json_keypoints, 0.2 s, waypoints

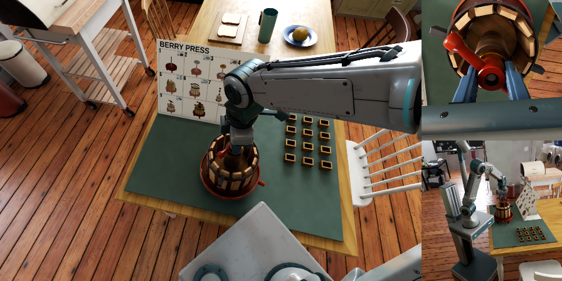R 181 370 269, 1 0 -100, -59 -81 0, 33. Base. Head 52 61. Camera -36 200 763, 30 39 -87, 79 -61 0
{"arm": {"points": [180.3, 370.5, 388.8, 196.7, 391.6, 268.9, 165.5, 348.8, 268.8]}, "base": [0.0, 0.0, 0.000], "head": [0.911, 1.062]}

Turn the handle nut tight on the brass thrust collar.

{"arm": {"points": [179.6, 369.7, 385.2, 187.3, 378.0, 265.3, 174.8, 362.4, 265.1]}}
